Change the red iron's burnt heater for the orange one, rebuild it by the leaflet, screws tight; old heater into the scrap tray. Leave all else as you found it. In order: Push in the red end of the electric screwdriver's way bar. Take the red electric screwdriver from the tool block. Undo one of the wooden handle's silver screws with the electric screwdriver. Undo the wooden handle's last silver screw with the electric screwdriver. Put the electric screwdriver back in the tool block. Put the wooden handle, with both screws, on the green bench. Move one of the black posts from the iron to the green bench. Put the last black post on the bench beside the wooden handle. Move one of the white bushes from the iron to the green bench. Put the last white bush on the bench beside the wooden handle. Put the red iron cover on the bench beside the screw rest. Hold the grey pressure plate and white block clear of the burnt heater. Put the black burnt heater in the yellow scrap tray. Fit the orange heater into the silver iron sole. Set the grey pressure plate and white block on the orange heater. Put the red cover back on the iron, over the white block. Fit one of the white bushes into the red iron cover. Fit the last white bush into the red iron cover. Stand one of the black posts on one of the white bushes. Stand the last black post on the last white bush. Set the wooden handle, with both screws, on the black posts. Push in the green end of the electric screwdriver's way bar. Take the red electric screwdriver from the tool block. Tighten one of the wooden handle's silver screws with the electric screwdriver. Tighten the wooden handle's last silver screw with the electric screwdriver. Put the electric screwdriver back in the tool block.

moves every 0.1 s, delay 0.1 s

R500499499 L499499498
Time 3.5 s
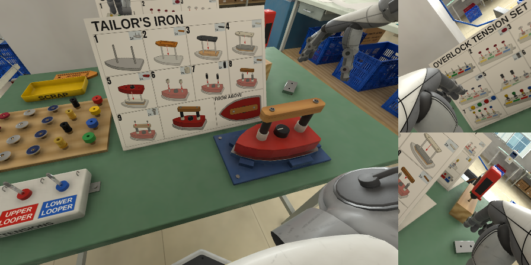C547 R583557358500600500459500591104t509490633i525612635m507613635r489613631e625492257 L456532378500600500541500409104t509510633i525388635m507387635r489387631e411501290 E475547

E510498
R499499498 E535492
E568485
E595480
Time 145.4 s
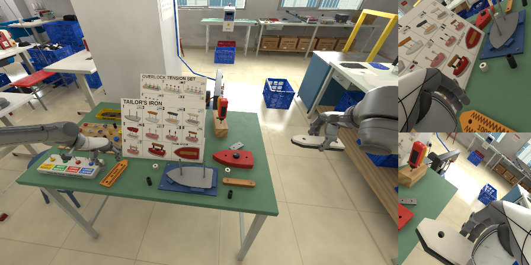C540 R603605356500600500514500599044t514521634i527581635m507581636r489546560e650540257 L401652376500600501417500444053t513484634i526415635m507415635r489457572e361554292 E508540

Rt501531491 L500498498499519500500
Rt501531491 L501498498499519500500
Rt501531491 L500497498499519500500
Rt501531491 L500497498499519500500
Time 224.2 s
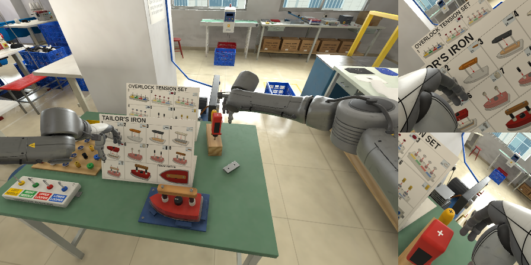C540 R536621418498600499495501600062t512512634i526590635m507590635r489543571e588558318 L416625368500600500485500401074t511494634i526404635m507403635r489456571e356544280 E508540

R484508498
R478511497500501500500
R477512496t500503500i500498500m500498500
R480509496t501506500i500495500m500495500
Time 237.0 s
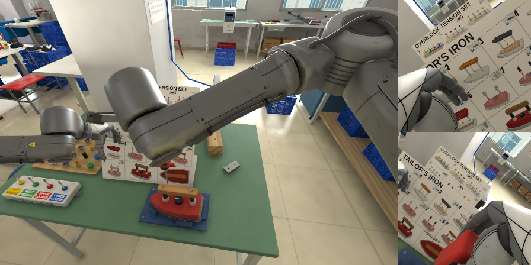C540 R477587335499600500507500600036t514524634i526575635m507576635r489546560e562523319 L416625369500600500485500401074t511494634i526404635m507403635r489456571e356544280 E508540

R544501493499505500500t500544482e537499496
R535504494499504500500t500544482e528501496
R524505496500503500500t500544482
R512503497t500544482
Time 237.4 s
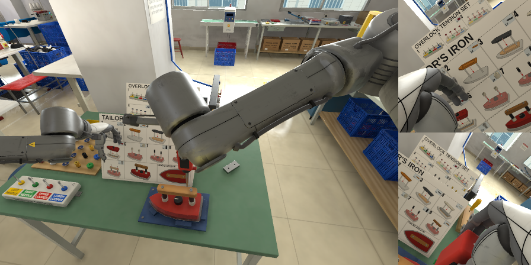C540 R493588333498600500513500599036t514524634i526575635m507576635r489546560e577522317 L416625369500600500485500401074t511494634i526404635m507403635r489456571e356544280 E508540

Rt500544482
Rt500544482
Rt500544482
Rt500544482
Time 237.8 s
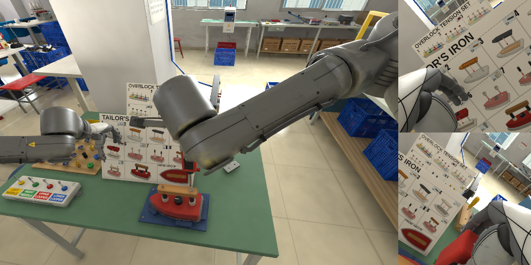C540 R495589332499600500514500599036t514524634i526575635m507576635r489546560e580523317 L416625369500600500485500401074t511494634i526404635m507403635r489456571e356544280 E508540

R503501498t500544482
R504503497t500544482
R503506497t500544482
R501509498t500544482
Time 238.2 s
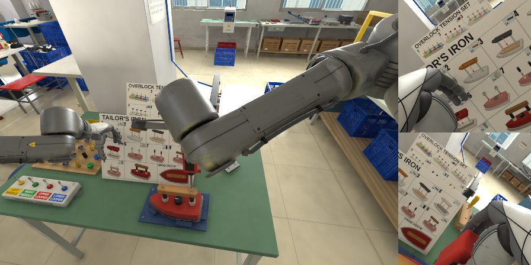C540 R495591332499600500514500599036t514524634i526575635m507576635r489546560e580524317 L416625369500600500485500401074t511494634i526404635m507403635r489456571e356544280 E508540

R500508499t500544482
R501506498t500544482
Rt500544482
R502505499t500544482
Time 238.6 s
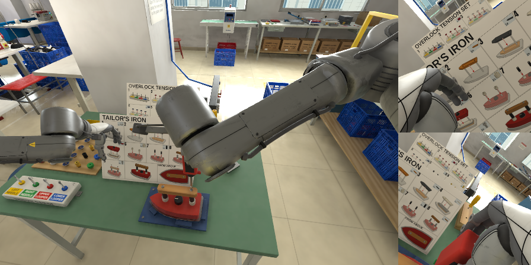C540 R495592332498600501514500599035t514524634i526575635m507575635r489546560e580526318 L416625369500600500485500401074t511494634i526404635m507403635r489456571e356544281 E508540

Rt500544482
R502504499t500544482
Rt500544482
Rt500544482
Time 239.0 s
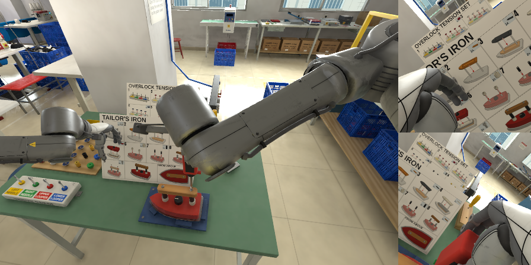C540 R495592332498600500514500599035t514524634i526575635m507575635r489546560e580526318 L416625369500600500485500401074t511494634i526404635m507403635r489456571e356544280 E508540

Rt500544482
Rt500544482
Rt500544482
Rt500544482
